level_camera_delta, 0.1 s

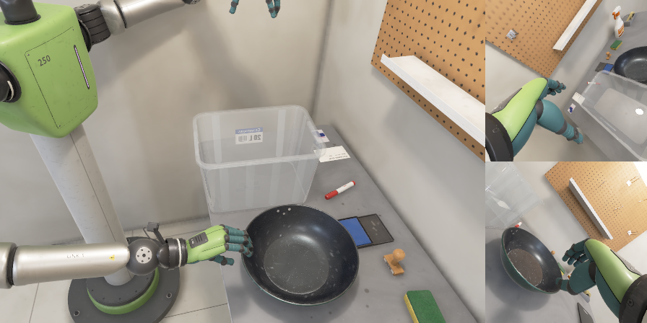R -13 696 456, 66 75 5, 67 -61 41, 38, tips 15 20 125, 21 74 126, 4 74 125, -12 75 122, -28 76 109. L 29 309 974, 0 100 0, -97 0 24, 96, tips 15 12 123, 21 -106 124, 4 -106 125, -13 -107 122, -28 -104 102. Camera 881, 0 66 75, 100 0 0

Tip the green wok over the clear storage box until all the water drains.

R511540488497491489501t500500500i500500500m500500500r500500500l500500500 L500500500
